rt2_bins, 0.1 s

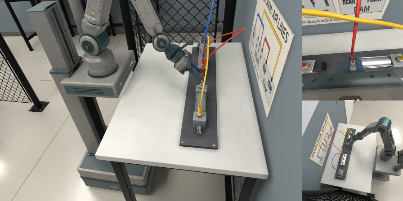R 564 -93 983, 71 0 -70, 1 -100 1, 14. Base. Camera 586 -909 1542, -23 73 -64, 97 21 -11

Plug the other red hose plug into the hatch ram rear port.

0 128 128 124 128 128 128 254 128 128 128
